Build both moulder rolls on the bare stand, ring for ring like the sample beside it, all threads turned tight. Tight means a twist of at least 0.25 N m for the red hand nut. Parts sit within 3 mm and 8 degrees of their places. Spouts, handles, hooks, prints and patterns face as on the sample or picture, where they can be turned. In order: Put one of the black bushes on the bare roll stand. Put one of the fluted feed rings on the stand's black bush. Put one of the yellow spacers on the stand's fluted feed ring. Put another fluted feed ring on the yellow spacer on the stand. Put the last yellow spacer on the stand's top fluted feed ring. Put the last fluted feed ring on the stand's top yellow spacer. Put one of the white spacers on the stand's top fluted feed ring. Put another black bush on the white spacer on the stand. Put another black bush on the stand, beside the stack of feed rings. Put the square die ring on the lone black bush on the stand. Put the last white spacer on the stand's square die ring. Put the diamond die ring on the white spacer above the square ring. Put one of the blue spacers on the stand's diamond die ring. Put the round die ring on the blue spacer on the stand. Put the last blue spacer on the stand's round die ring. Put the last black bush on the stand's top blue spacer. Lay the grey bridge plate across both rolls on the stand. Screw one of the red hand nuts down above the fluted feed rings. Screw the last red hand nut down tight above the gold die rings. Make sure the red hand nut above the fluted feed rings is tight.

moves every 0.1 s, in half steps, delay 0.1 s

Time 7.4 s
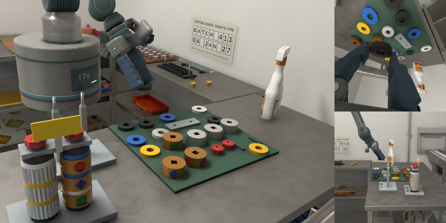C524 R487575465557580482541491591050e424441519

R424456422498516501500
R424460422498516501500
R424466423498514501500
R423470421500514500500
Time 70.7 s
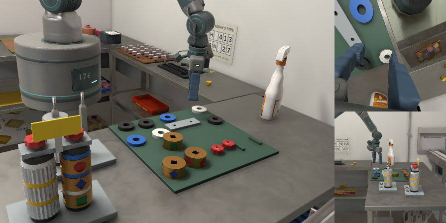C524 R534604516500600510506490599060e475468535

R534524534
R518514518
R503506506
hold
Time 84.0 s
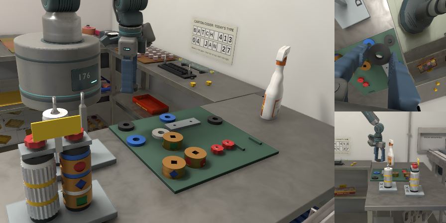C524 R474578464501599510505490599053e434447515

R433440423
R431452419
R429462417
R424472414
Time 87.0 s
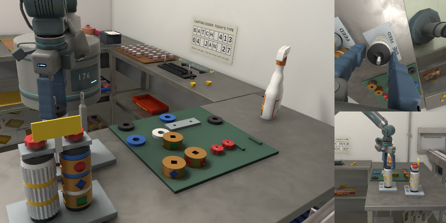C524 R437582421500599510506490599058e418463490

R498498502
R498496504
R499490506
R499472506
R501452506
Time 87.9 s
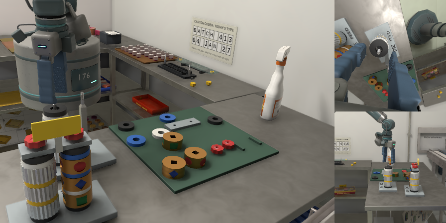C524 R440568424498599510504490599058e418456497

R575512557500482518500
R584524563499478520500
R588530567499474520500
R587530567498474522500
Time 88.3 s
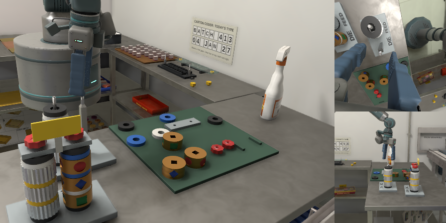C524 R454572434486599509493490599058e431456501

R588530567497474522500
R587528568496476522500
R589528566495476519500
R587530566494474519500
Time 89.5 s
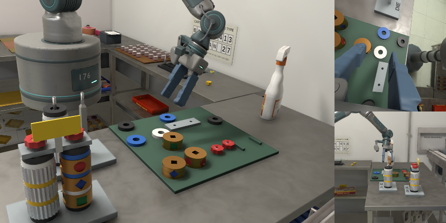C524 R509590471449582476447492584058e478481525

R589530562486474517500
R589530561485474514500
R590532560486474514500
R586532557485478514500
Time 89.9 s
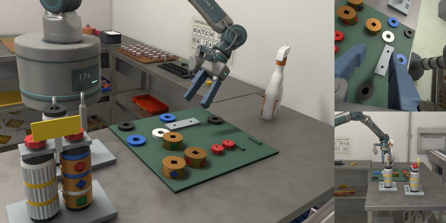C524 R528597483445573458434492574058e491498538

R574532550489484509500
R559530541493490504500
R534522526
R516516512
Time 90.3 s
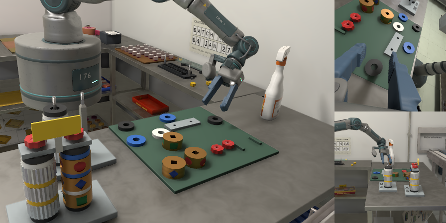C524 R543603493445566448427493568058e496516546

hold
hold
hold
hold
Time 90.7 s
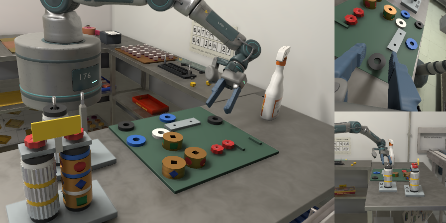C524 R544605494445566448427493568058e497518546

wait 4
R496498498
hold
hold
hold
R494516500500498500500
R494534500
R494540500
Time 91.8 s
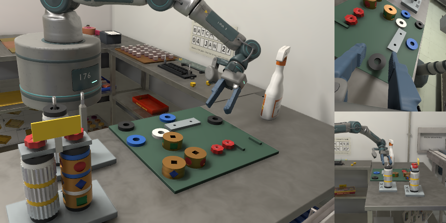C524 R544607494446566448427493568058e497521546

R497530500
R497522500
R497518500
R497512500
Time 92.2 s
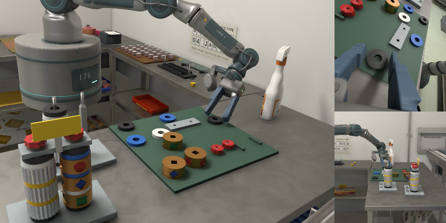C524 R544614494446566448427493567058e497526546

hold
hold
R496496498502500499481
hold
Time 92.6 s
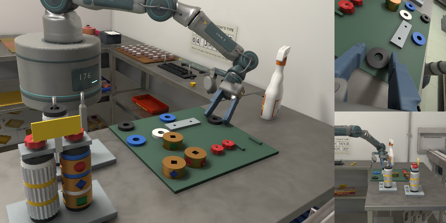C524 R544615494446566448426493567057e497527546

hold
hold
hold
hold
R496476501
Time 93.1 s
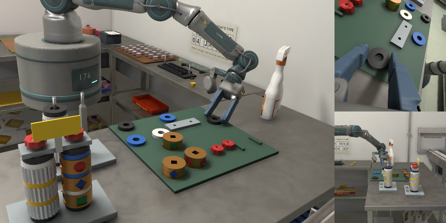C524 R544615493446566448426493567052e497527546

R490454498
R475430487499502498500
R454424471500504500500
R431432454500508500500
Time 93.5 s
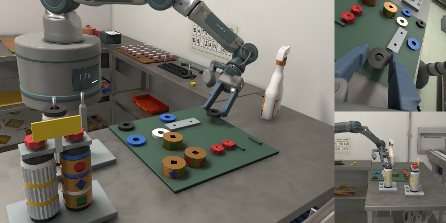C524 R540604491446566448427493568052e495512544

R414446442500512500500
R405456438500516500500
R404456437500518500500
R403458438501518501500
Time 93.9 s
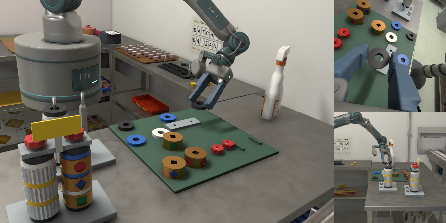C524 R522595479442567454434493574052e488494535

R404456438500516503500
R405458438499516502500
R405458439500516500500
R404458437500516500500
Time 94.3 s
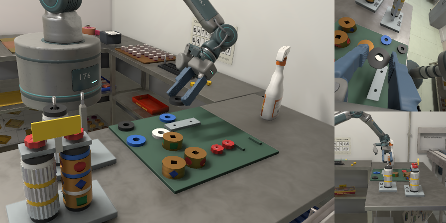C524 R503587467436566461442493581052e479483526

R406456438500516500500
R406456439499516502500
R405456440499516502500
R406458439500516500500
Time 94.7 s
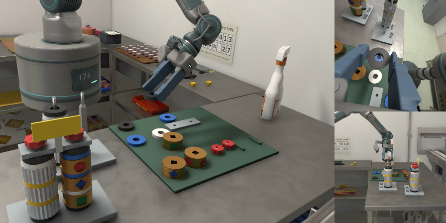C524 R485579454432566468452493587052e469474517

R406458438500516500500
R406458439500516500500
R407460441499516502500
R407460440499516502500
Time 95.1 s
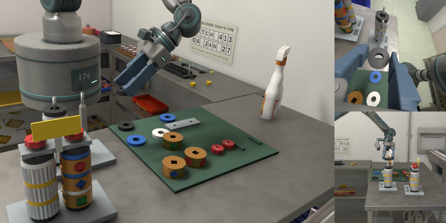C524 R466571442430567476462493592052e458468509

R409464443499516502500
R420470448498512499500
R434480458
R459492473
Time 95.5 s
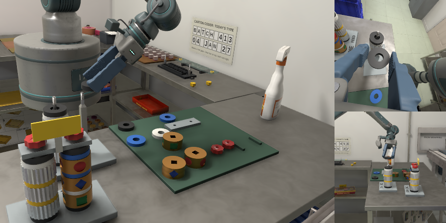C524 R449566431428567482470493595052e448466503

R477500488499500502500
hold
R497498501
hold
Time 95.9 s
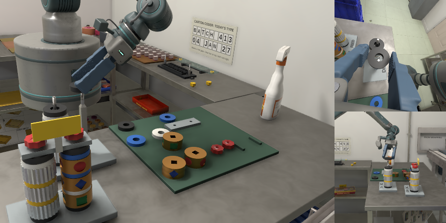C524 R446566429427566482470493595052e447466502

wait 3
R502498505
R502498507
hold
hold
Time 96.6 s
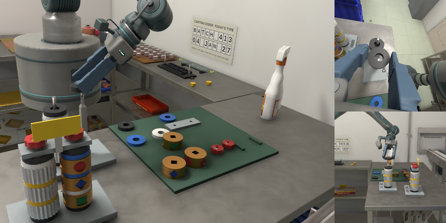C524 R447566429427566482470493595052e447466502

hold
R499516504
R499536504
R499556504
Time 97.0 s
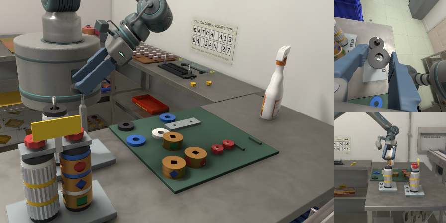C524 R447570430427566482470493595052e448468501

R501562503
R501570504
R501578503
R499582502
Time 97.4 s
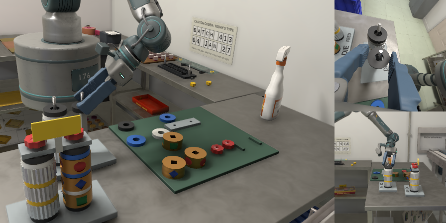C524 R447584430427566482470493595052e452476497

R499582502
R499582504
R499580504
R499574502
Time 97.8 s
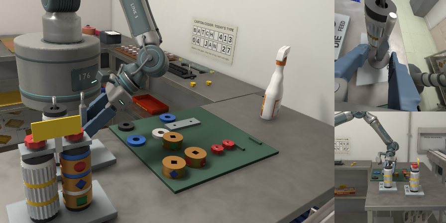C524 R447601430427566483470492595052e455488492

R499566502
R499548502
R499528504
R501510504
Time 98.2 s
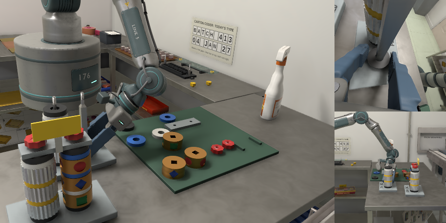C524 R447613430427566482470493595052e457496490

R501504503500500500510
R499500502502500501505
hold
R499498502500500500500
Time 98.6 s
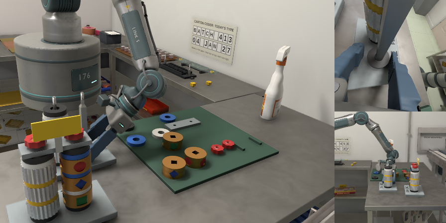C524 R447613430427566483470492595061e457497490

hold
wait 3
R498496506
R499492508
R511482512
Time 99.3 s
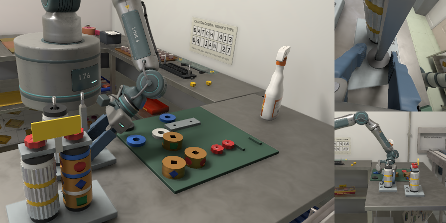C524 R447613430427566482470492595057e457496490

R530472517
R555464525
R576458532
R591460537
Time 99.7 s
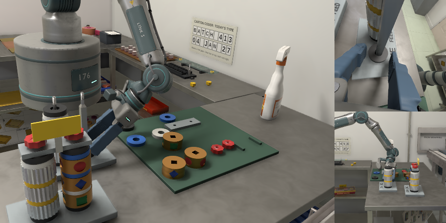C524 R457607434427566482470492595057e461494495

R598466540500500500507
R601478539
R603486540
R603492540
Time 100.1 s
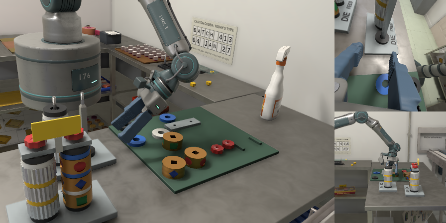C524 R477602441427566482470492595064e470498502

R603496539
R603498540
R599500538
R583504530
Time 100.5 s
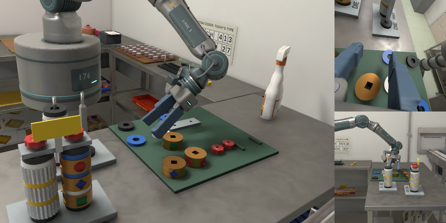C524 R496602448427566482470492595064e479510509

R562508523
R535508514
R518506510
hold
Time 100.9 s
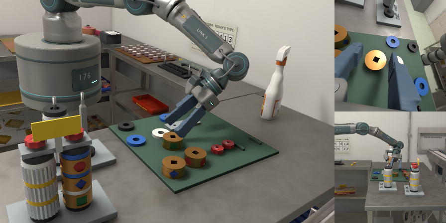C524 R508604452427566482470492595064e483521512

R497500501
hold
hold
hold
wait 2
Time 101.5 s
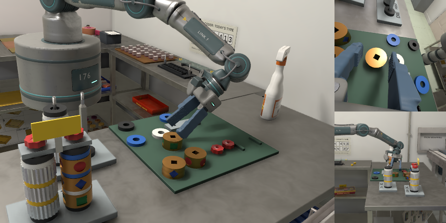C524 R508604452427566482470493595064e483522512

R496496501
hold
hold
R495498502
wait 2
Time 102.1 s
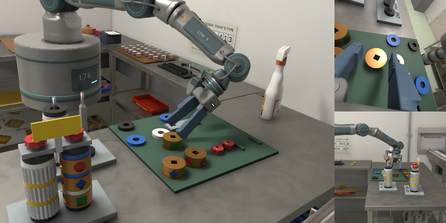C524 R508604452427566482470492595064e483521511

R497516501
R497534501498500499500
R497540503
R497526501
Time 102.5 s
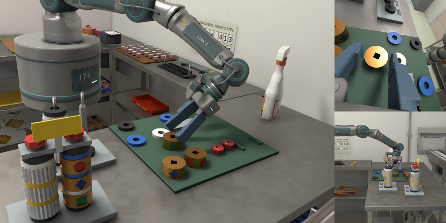C524 R508610452427566482470493595064e483526511

R497514503
R497506503
hold
hold
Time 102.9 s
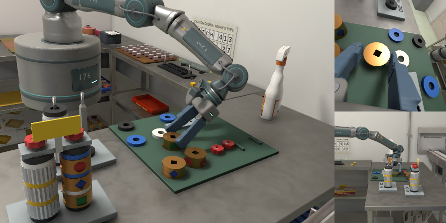C524 R508612452427566482470493595064e483529512

R497496501500500500480
hold
hold
R495498503
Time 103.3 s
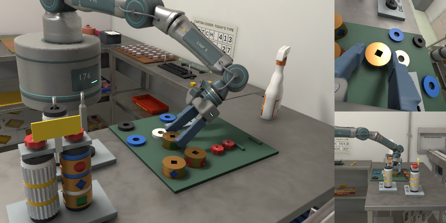C524 R508612452427566482470493595058e483529512

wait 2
R495478503
R491456501
R479424495
R462402489498496499500
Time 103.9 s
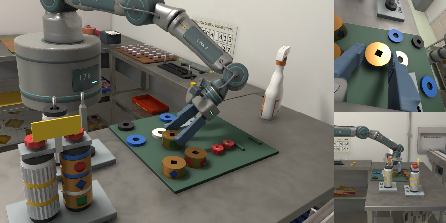C524 R507608452427566482470492595058e482520511

R440400479498488499500
R425412473498482499500
R415422471498480499500
R413424469499480502500
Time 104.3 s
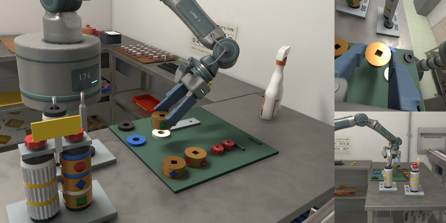C524 R492589446430567474460493591058e474492510

R413422468499480502500
R415424469497480501500
R415424468498480499500
R416424469497478501500
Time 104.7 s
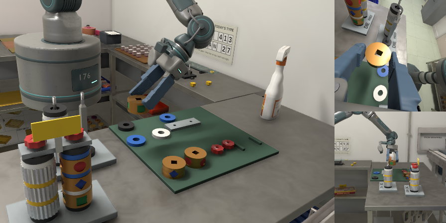C524 R477577441434567466448493585058e462471512

R413424469499478502500
R412428469497480500500
R411436468498480499500
R411448469497482500500
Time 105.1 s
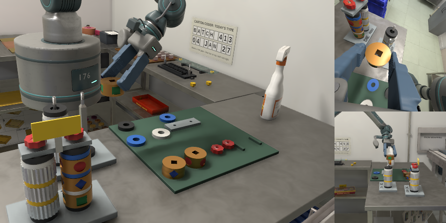C524 R459564434440567456436493577058e447455514

R427472477499486501500
R446496484499492501500
R472510491
R490510498
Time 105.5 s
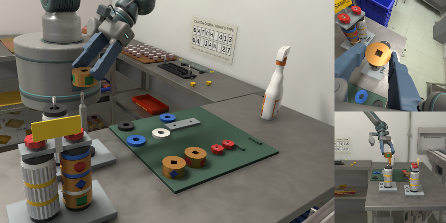C524 R445560429444567451430492571058e440451514

R500504503
hold
hold
hold
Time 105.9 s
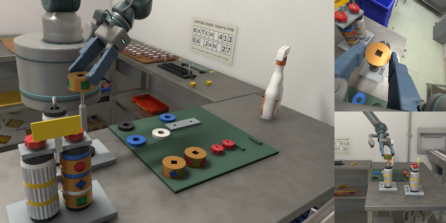C524 R445562429443567451430492571058e440451514

hold
hold
R501494504
hold
R501492504496500498500
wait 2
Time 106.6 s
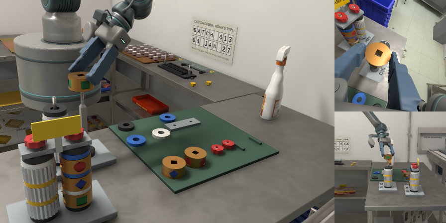C524 R445562429444566451430493571058e440451514

hold
R501514501
R501534501499498499500
R501552501
R500556503
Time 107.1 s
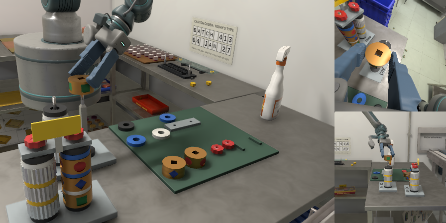C524 R445567429444566450429493570058e442454511

R500564506
R500570506
R501574504
R500574503
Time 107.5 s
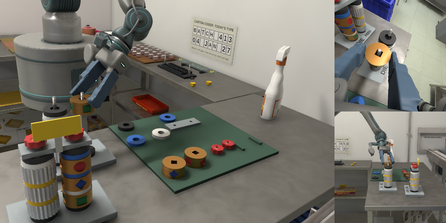C524 R445582429444567450429493570058e447463505

R500574503
R500572503
R501568504
R501558504
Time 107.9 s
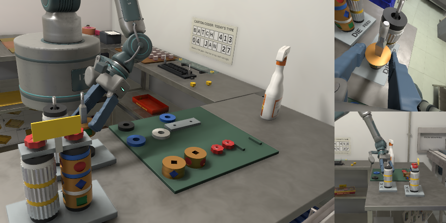C524 R445598429444566450429493570058e452474499

R501542504
R500522503
R500508503
R500504503500500500510
